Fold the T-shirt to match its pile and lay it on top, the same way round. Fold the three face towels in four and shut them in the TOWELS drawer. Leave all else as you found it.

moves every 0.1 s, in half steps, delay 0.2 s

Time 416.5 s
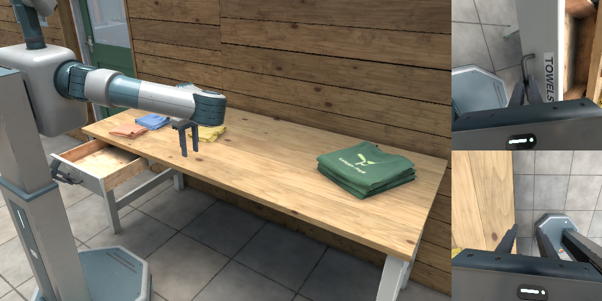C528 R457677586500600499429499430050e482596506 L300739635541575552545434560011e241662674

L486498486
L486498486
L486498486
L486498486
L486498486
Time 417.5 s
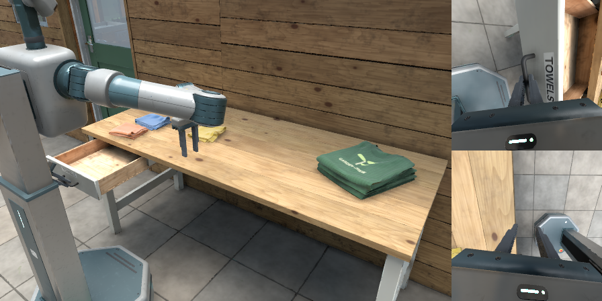C528 R457677586500600499429499430050e482596506 L296739630541575552545434560011e239663670

L486498486
L487498488
L486498486
L486498486
L486498486
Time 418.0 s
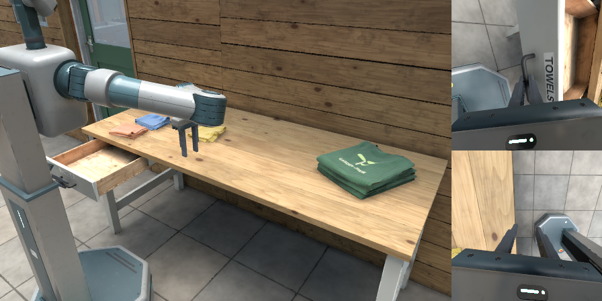C528 R457677586500600499429499430050e482596506 L294739628541575552545434560011e238664668

L486498486
L486498486
L486498486
L486498486
L486498486
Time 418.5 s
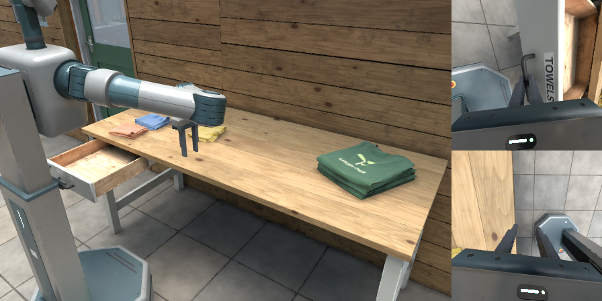C528 R457677586500600499429499430050e483596506 L292739625541575552545434560011e237665666

L486498486
L486498486
L486498486
L486498486
L486498486
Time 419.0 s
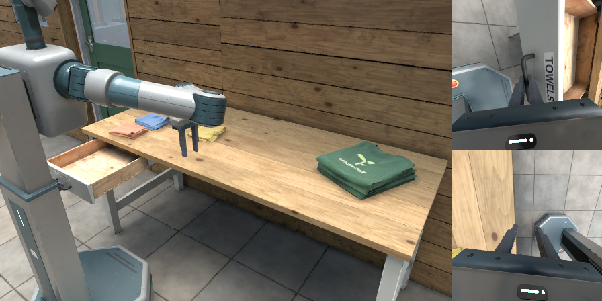C528 R457677586500600499429499430050e483596506 L290739623541575552545434560011e236665664

L486498486
L486498486
L486498484
L483498481
L497500499500500500500
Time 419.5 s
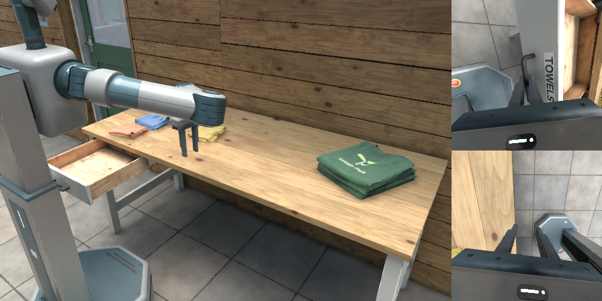C528 R457677586500600499429499430050e482596506 L289739621541575552545434560011e236666663

hold
hold
hold
hold
L498500501500500500500
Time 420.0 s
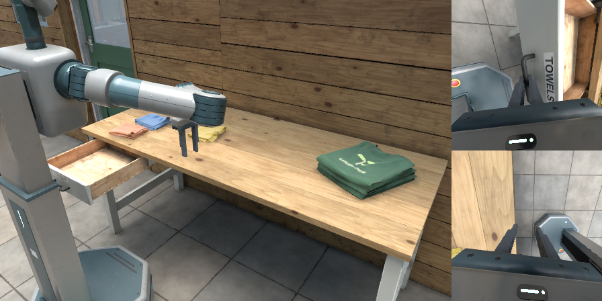C528 R457677586500600499429499430050e482596506 L289739621541574553545433560011e235666662

hold
hold
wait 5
L498500501500500500516
hold
L500500500e490496497
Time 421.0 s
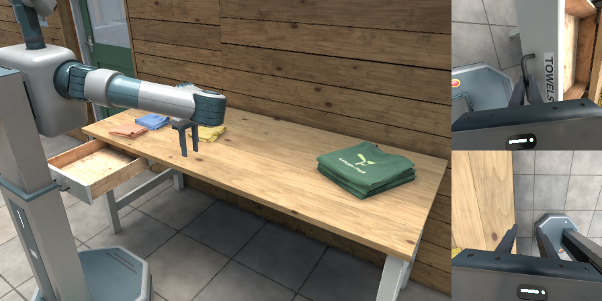C528 R457677586500600499429499430050e483596506 L289739621541575553545433560017e235665663

Le488494496
hold
hold
hold
L497494497
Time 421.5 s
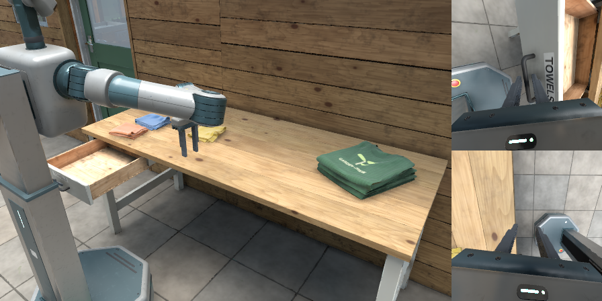C528 R457677586500600499429499430050e483596506 L289739621541575553545433560027e234665662

L484474478e462488475
L468446463499500498505e424470453
L455420474e389438457
L449404501499502496500e381406481
L446402534498504494500e393386517
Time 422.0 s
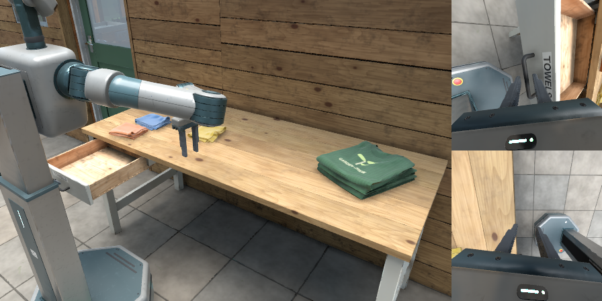C528 R457677586500600499429499430050e483596506 L286732617541575552545434560032e225661657

L440406553498504494504e414376545
L435416563496504495500e432366565
L433428568494508496503e445354573
L445446577489518500500
L459462587484528503503
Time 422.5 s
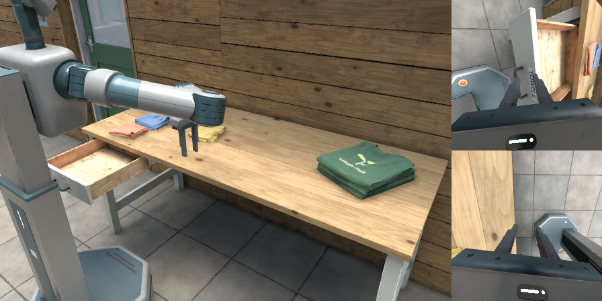C528 R457677586500600499429499430050e483596507 L274715626544575549545434561039e207637664

L475474598481534507500
L487480607482534509500
L497484611482532509500
L504484613482532509505
L515484614482532509500
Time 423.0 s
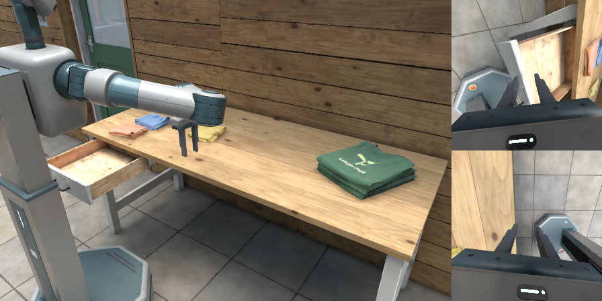C528 R457677586500600499429499430050e483596507 L269710646549582531559443557042e201598678

L521484612482532510503
L527482594484528508500
L531482576486526507500
L535482562489524504500
L536482555491522505500
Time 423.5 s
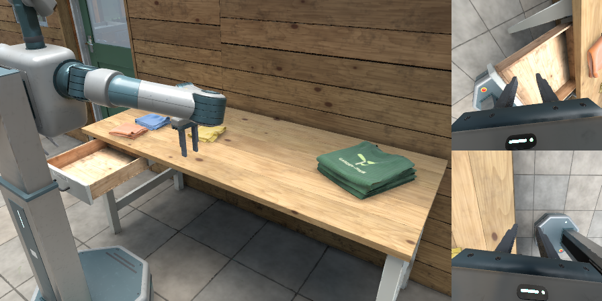C528 R457677586500600499429499430050e483596506 L272707667547588511574454549050e200576677

L539482550496522506500
L542482547499522509503e534484541
L543482544501522510505e536490540
L546480545501524510500e538490542
L550478546501526510500e541492543
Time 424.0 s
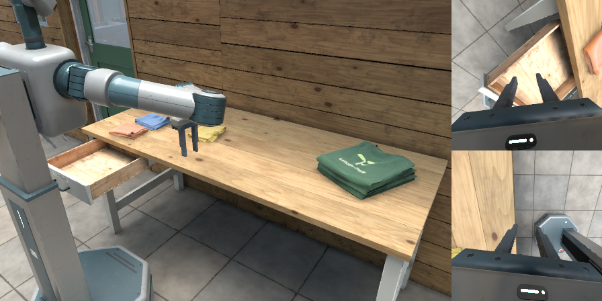C528 R457677586500600499429499430050e483596506 L280704678543590501583460539055e205572683

L553476547502528512500e540496541
L553478543502526512500e530510532
L549478536501524510500e515520518
L544480527501520508503e499534504
L540482522500518506500e481558488
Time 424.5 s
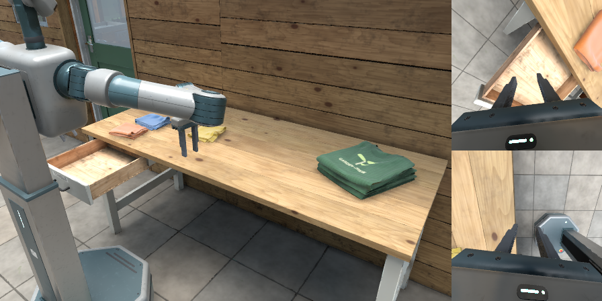C528 R457677586500600499429499430050e482596506 L290701687535594495592467523055e212572690

L540484522500516506500e459604462
L535484521500516506500e443654435
L536482519500516506500
L537482514500516506500e476696432
L543482512500516506500e508678457
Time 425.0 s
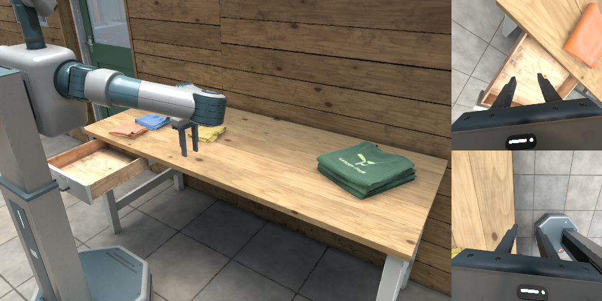C528 R457677586500600499429499430050e482596506 L298698692529595491595472512058e205593683

L545484512501516508500e533654480
L542486511501514508500e541620496
L528490507502510506500e532576501
hold
L504496501
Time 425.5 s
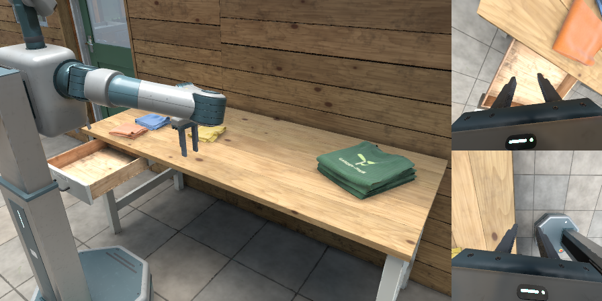C528 R457677586500600499429499430050e482596506 L305695694524596489597476502058e208621678

hold
hold
hold
L523494517502508499500
L549488536503514501503
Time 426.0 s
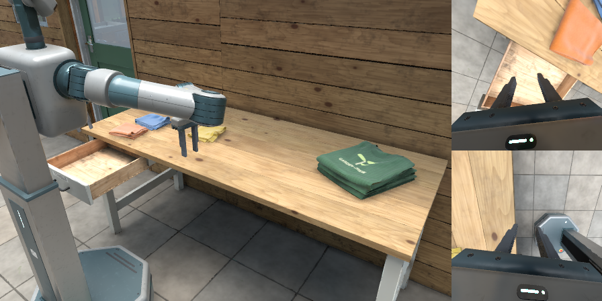C528 R457677586500600499429499430050e482596506 L306695695523597489597477501058e209623678

L573484550505522502500
L582482558506524504500
L585484561508528506500
L585486561510528505500
L585490559510532505500e617552550
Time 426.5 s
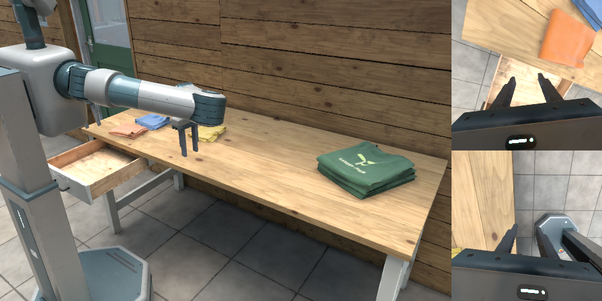C528 R457677586500600499429499430050e483596506 L319692704520597489597479488061e224635686

L585496559510534505500
L585506559510532503500
L582520558509532501500
L574540552509530501500
L562554544509528501500
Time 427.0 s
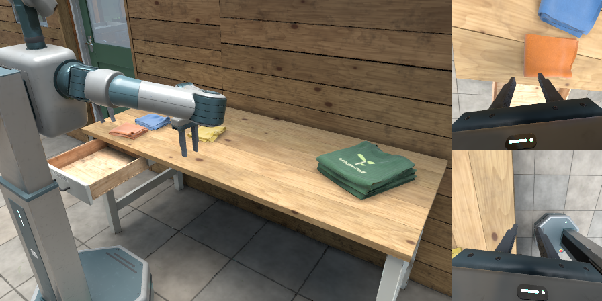C528 R457677586500600499429499430050e482596506 L336693716515598491592483466061e247643695

L540546530506520500500
hold
hold
L500502500
hold
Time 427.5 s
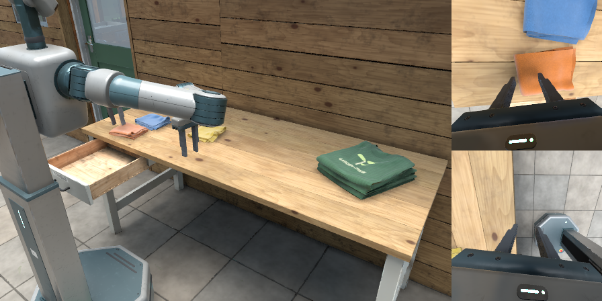C528 R457677586500600499429499430050e482596506 L344700722513599492587485453061e256646697

hold
L499510498502500499500
L499522498
L499534496
L499536496
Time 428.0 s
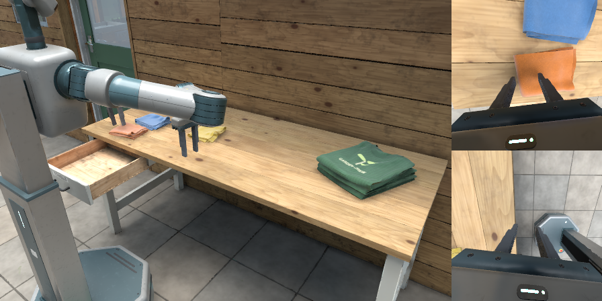C528 R457677586500600499429499430050e482596506 L344702722514599493587485453061e256647696

L499526498
L499514498
hold
hold
hold
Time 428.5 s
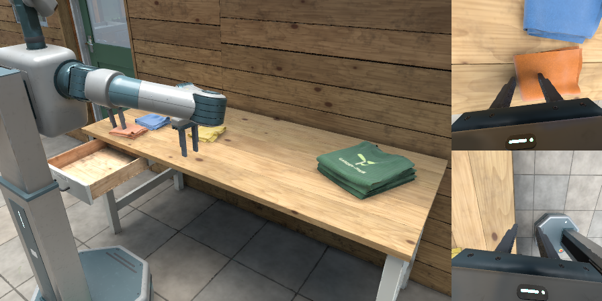C528 R457677586500600499429499430050e482596506 L344706722514599493587485453061e256648695

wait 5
L499502498
hold
L499504498
L499504498
hold
L499504498501500502500
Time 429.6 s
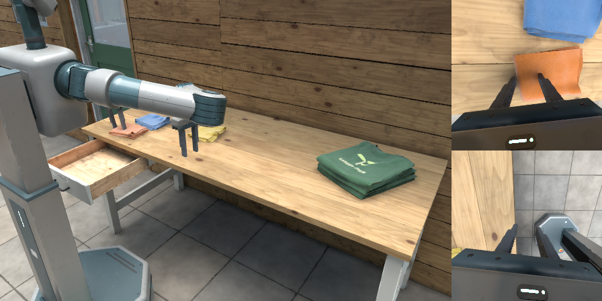C528 R457677586500600499429499430050e482596506 L344707722514599493587485453061e256649695

hold
L499504498
L501504496500500500494
L502504495499500498500
L504504494499500496492
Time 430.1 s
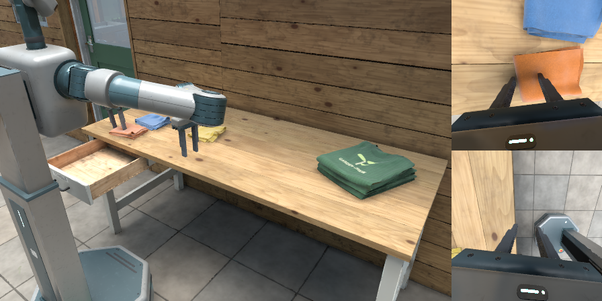C528 R457677586500600499429499430050e482596506 L344707722513599493587485453057e256649695

L506504494497502497500
L506504494496502495493
L508504493496500495500
L506504494496500495494
L508502493495500493500
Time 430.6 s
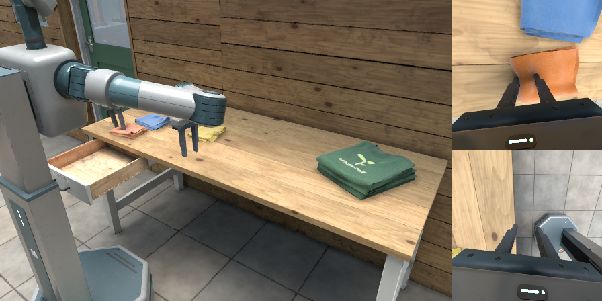C528 R457677586500600499429499430050e482596506 L346707721516598491586481453042e256649695

L506502494495500493494
L508504493495500491500
L507504495494500489493
L508504493493500487500
L506502494493500487493
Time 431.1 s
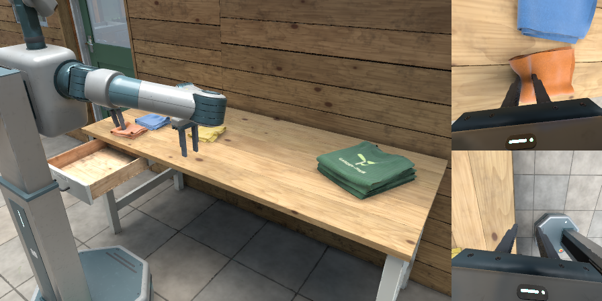C528 R457677586500600499429499430050e482596506 L347707720522597488585475454024e255650694

L508502493
L509502495499500496492
L509502495
L508500493500500500492
L508500493
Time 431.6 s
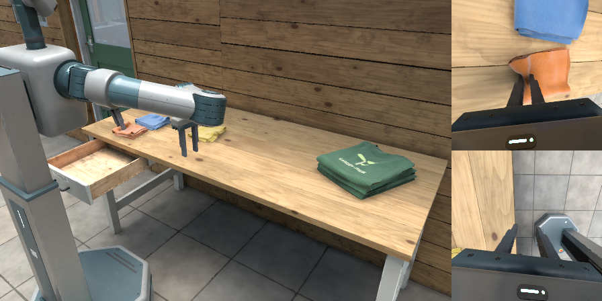C528 R457677586500600499429499430050e482596506 L349707719527595485584470454016e254650693

L506502494500500500493
L505502496500500500493
L503502497499500498493
L501502497
L501504497
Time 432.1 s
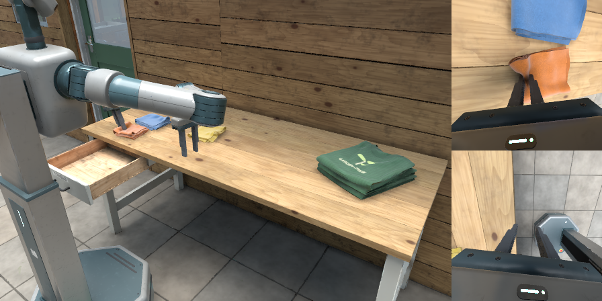C528 R457677586500600499429499430050e482596506 L350707718527595485584470454013e255651693

hold
hold
hold
L501506497
hold
L501504497
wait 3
L496474499502496506500
L492444501504492511500
L490418501506484517500
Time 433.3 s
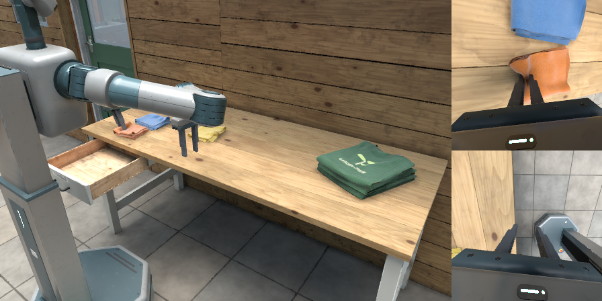C528 R457677586500600499429499430050e482596506 L350707718527595485584469455013e255650693

L489408498506476517500
L486404490504468518500
L483404483505462520500e518464532
L479406476503458520500e514448540
L475414471503456520500e505434545
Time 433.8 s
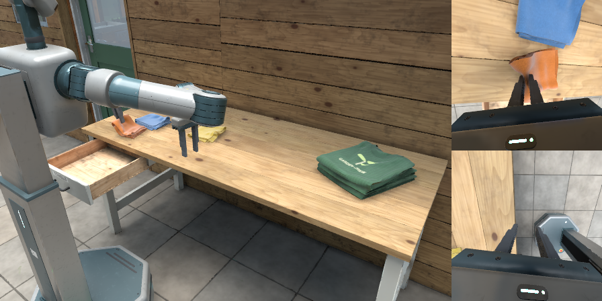C528 R457677586500600499429499430050e482596506 L348692718519598492592480465013e257645698

L471430472502454516500e497432539
L468446475500452513500e488438532
L465458479499452509500e478446523
L459466481499450509500e473444520
L455468480498450507500e467442516
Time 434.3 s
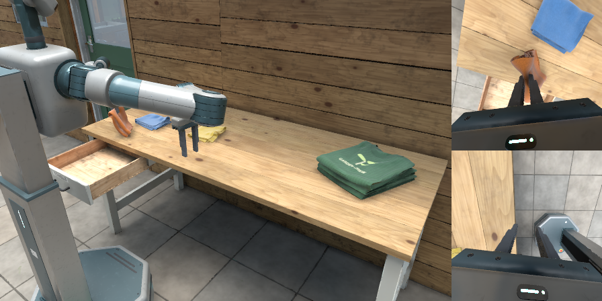C528 R457677586500600499429499430050e482596506 L344677713509600498599491494012e256632705

L450470479498450507500e464446511
L445474477498450507500e459456504
L445476477499450509500e465458504
L446482474501450508500e466460501
L450486473501450508500e466468499
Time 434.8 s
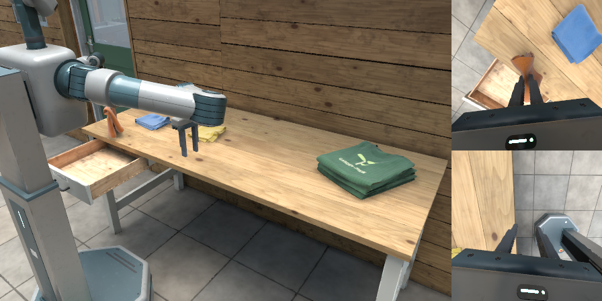C528 R457677586500600499429499430050e482596506 L335671709504600500596496527012e248622707

L445496464499450504500
L440504456499450503500
L433516449498450501500
L434524447498450501500
L445532452500452500500
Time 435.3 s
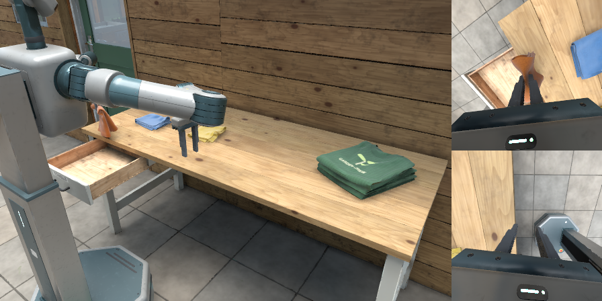C528 R457677586500600499429499430050e482596506 L324670703500600501582499557012e238617705

L456540460502454499500
L468560471505466496500
L481578481510480492500
L488592489511492490500
L494596494513496489500e473534465
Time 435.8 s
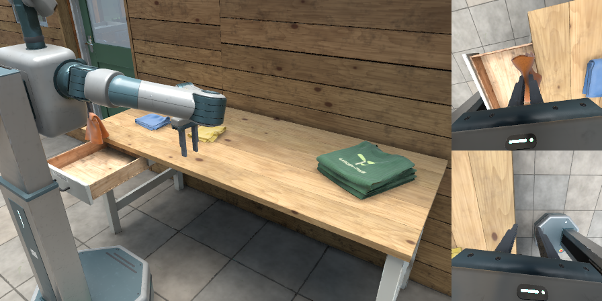C528 R457677586500600499429499430050e482596506 L314679695501600502562498578012e229617699

L497598497513498489500
L499594496511498490500
L499568498
L499538498
hold
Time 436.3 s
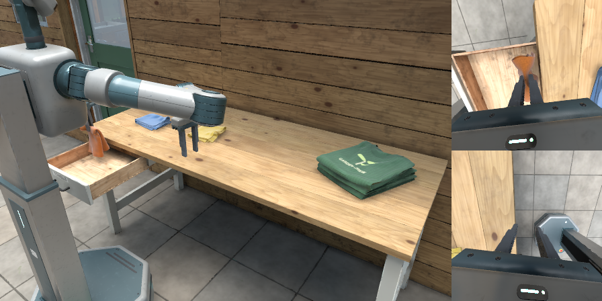C528 R457677586500600499429499430050e482596506 L314698694507599509560488579012e225623693

hold
L499500498504500499500
hold
hold
hold
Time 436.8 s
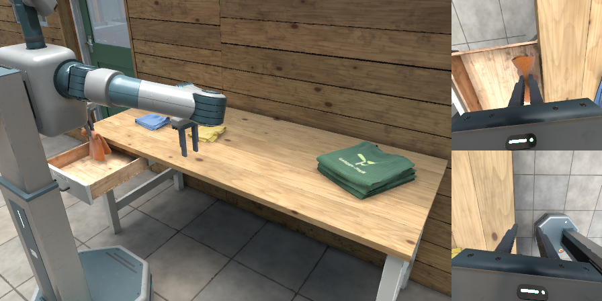C528 R457677586500600499429499430050e482596506 L314701694508599511560487579012e224624692

hold
hold
hold
hold
hold
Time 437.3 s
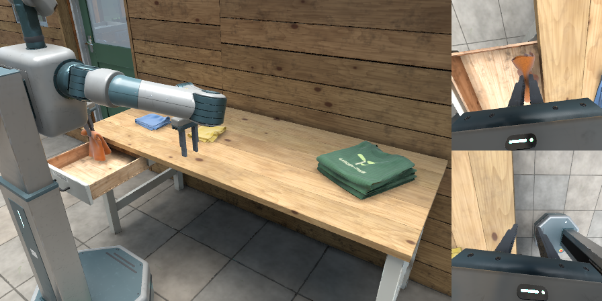C528 R457677586500600499429499430050e482596506 L314701694508599511560486579012e224624692

hold
hold
hold
hold
hold
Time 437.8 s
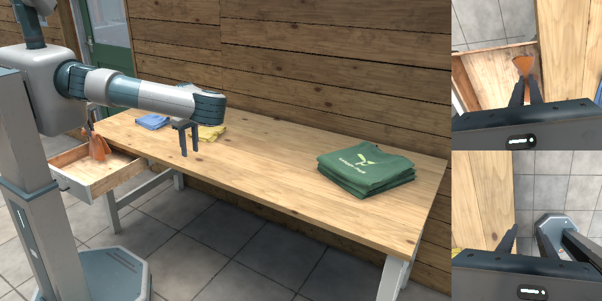C528 R457677586500600499429499430050e482596506 L314701694508599511560486579012e224624692

hold
hold
L499516503510498492500
L499534504516500486500
L493544498523500481500
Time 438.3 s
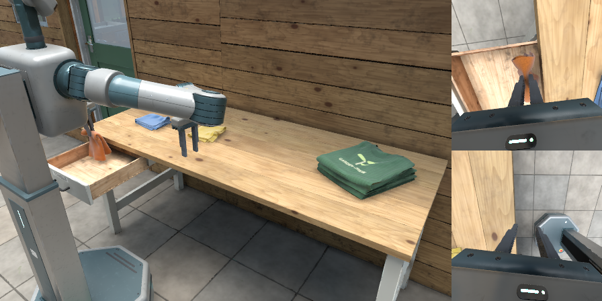C528 R457677586500600499429499430050e482596506 L314702694508599512560485579012e224624692

L487544488523500481500
L481538475521500482500
L476532468518500485500
L471528461515500488500
L471526459513500489500
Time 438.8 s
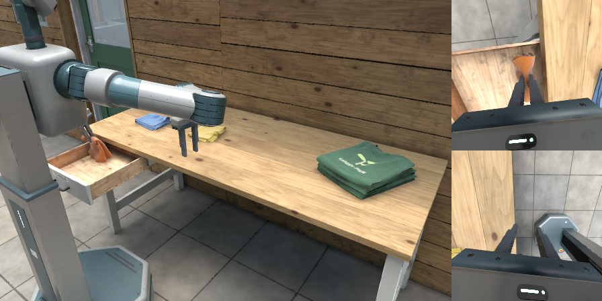C528 R457677586500600499429499430050e482596506 L311710692519595525557468576012e217624686

L471524459513500489500
L470524458511500490500
L470524458512500492500
L468526458512500492500
L468526458512500492500
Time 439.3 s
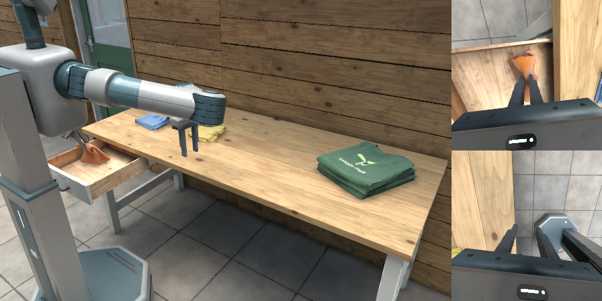C528 R457677586500600499429499430050e482596506 L305716684525591532555459573012e212624680

L468528458510502492500
L468530458
L469532460503500497500
L471536461500500500500
L470538462
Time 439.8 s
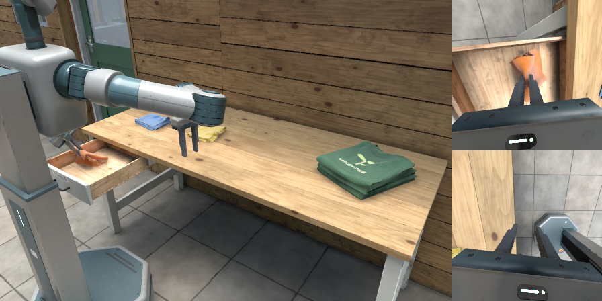C528 R457677586500600499429499430050e482596506 L299722676529588537554453570012e208625675

L470540462499500503500
L471540461497500503500
L471540459493500505500
L471542459488500508500
L468542458483500512500
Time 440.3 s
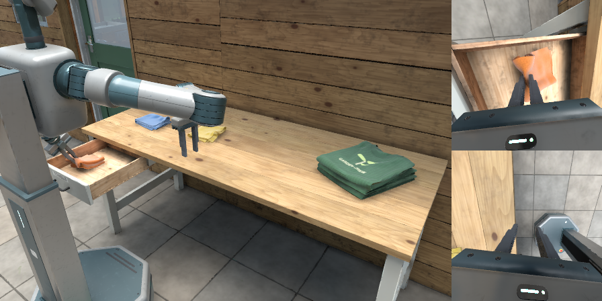C528 R457677586500600499429499430050e482596506 L294730668527590535555456571012e206628671

L470542462480500516500
L477530470
L488518483490500508500
L493506492493500505500
hold
